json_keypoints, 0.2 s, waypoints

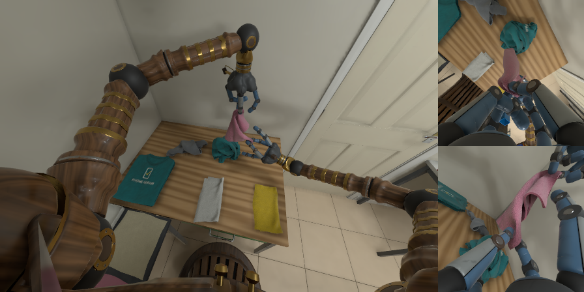R 698 -53 1052, 36 92 15, 93 -36 -1, 0, tips 0 -5 181, 115 0 177, 0 13 182, -116 0 177. L 726 31 1250, 0 0 -100, 100 9 0, 4, tips 0 7 177, -26 0 114, -9 -17 180, -55 0 179. Base. Head 11 49. Camera 115 13 1672, 64 12 -76, 18 -98 0
{"right": {"points": [655.4, -164.1, 1034.5, 689.0, -49.9, 1052.6, 707.6, -57.1, 1052.3], "thumb": [0.0, -4.7, 181.4], "index": [115.4, 0.0, 176.9], "middle": [-0.4, 13.4, 182.1], "ring": [-115.8, 0.0, 177.4]}, "left": {"points": [725.6, 30.3, 1370.1, 738.1, 31.7, 1250.1, 713.8, 29.7, 1250.1], "thumb": [0.0, 7.0, 176.6], "index": [-25.6, -0.1, 113.5], "middle": [-8.7, -17.0, 179.5], "ring": [-54.7, -0.1, 178.9]}, "base": [0.0, 0.0, 0.000], "head": [0.184, 0.855]}

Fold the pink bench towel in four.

{"right": {"points": [637.8, -173.4, 1079.0, 688.6, -64.4, 1073.3, 706.3, -74.5, 1075.1], "thumb": [0.0, 22.8, 164.0], "index": [116.0, 0.0, 177.2], "middle": [-0.3, -26.4, 153.2], "ring": [-115.7, 0.0, 177.4]}, "left": {"points": [723.8, 56.7, 1366.8, 732.9, 58.8, 1246.8, 713.3, 55.0, 1246.9], "thumb": [0.0, 1.0, 173.1], "index": [-25.5, -0.2, 113.5], "middle": [-0.3, -5.5, 173.7], "ring": [-55.1, -0.1, 178.8]}, "base": [0.3, 0.0, 0.000]}
